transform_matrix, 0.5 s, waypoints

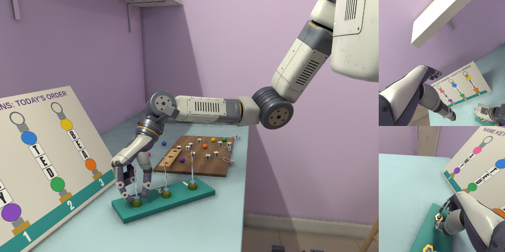R 532 0 41, -22 26 -94, 74 67 1, 12, tips 15 28 124, 16 66 125, 7 44 67, -10 42 60, -22 41 55. L 625 -19 495, 0 0 -100, -100 0 0, 96, tips 15 12 123, 21 -106 124, 4 -106 125, -13 -107 122, -28 -104 102. Camera 281 565 364, 21 -94 -26, -98 -21 -2
right matrix: -0.630 0.743 -0.225 0.532 0.697 0.669 0.258 0.000 0.342 0.006 -0.940 0.041; gripper: 0.012; thumb: 0.015 0.028 0.124; index: 0.016 0.066 0.125; middle: 0.007 0.044 0.067; ring: -0.010 0.042 0.060; little: -0.022 0.041 0.055
left matrix: 0.000 -1.000 0.000 0.625 -1.000 0.000 0.000 -0.019 0.000 0.000 -1.000 0.495; gripper: 0.096; thumb: 0.015 0.012 0.123; index: 0.021 -0.106 0.124; middle: 0.004 -0.106 0.125; ring: -0.013 -0.107 0.122; little: -0.028 -0.104 0.102

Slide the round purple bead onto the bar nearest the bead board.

right matrix: -0.667 0.705 -0.239 0.540 0.661 0.709 0.245 -0.029 0.342 0.005 -0.940 0.053; gripper: 0.016; thumb: 0.015 0.025 0.124; index: 0.015 0.069 0.125; middle: 0.006 0.044 0.070; ring: -0.010 0.042 0.064; little: -0.022 0.041 0.057
